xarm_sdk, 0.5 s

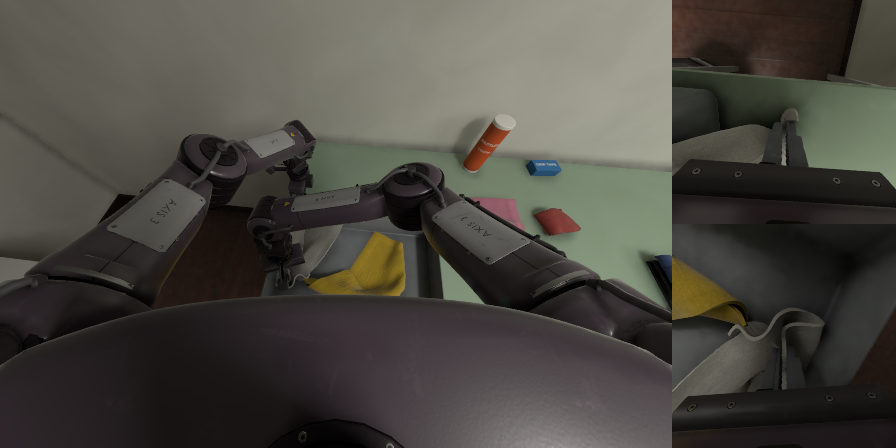R 324 149 38, -2 3 -100, -29 96 3, 5. L 599 124 31, -5 0 -100, 99 -13 -5, 5. Base. Head 0 62. Camera 122 2 725, 47 0 -89, 0 -100 0
right.set_servo_cartesian([324.2, 149.4, 38.1, 178.3, -0.5, -163.1])
right.set_gripper_position(39)
left.set_servo_cartesian([599.1, 124.5, 30.8, -177.2, 0.3, 82.8])
left.set_gripper_position(35)
base.move(0.0, 0.0, 0.0)
head.move(0.0, 62.0)

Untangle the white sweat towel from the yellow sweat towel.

right.set_servo_cartesian([326.4, 149.4, 34.5, 178.0, 0.1, -163.1])
right.set_gripper_position(0)
left.set_servo_cartesian([597.5, 123.7, 26.5, -177.2, 0.2, 82.8])
left.set_gripper_position(1)
base.move(-0.1, 0.2, 0.0)
